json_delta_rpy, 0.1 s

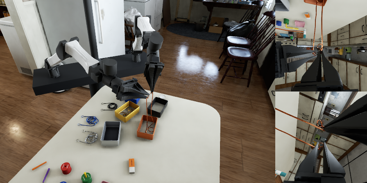R 698 68 229, 87 48 -10, -5 28 96, 13. L 670 109 228, 81 -35 -48, 35 93 -10, 2. Camera 1220 -210 679, -74 33 -59, 40 92 2

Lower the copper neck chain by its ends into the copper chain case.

{"right": {"position": {"x": 0.3, "y": 0.2, "z": -17.0}, "rotation": {"roll": -1.2, "pitch": 2.5, "yaw": 0.0}, "grip": 0.04}, "left": {"position": {"x": -0.3, "y": 0.1, "z": -21.6}, "rotation": {"roll": 0.6, "pitch": 2.3, "yaw": 0.0}, "grip": 0.00}}
